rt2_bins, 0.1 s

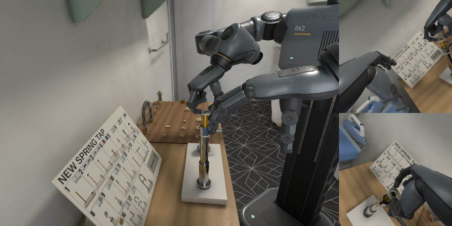R 619 -43 311, 3 7 -100, 95 -31 0, 14, tips 17 25 108, 26 66 109, 6 44 65, -13 43 58. L 717 189 386, 15 -21 -97, -55 79 -26, 96, tips 17 13 122, 29 -106 123, 6 -107 125, -18 -107 121. Base. Camera 983 374 570, -46 -78 -42, -85 53 -6

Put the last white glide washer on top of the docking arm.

0 128 128 122 128 128 128 255 128 128 128 128 128 128 128 128 128 128 128 128 128 128 128 128 128 128 0 128 128 128 128 128 128 128 128 128 128 128 128 128 128 128
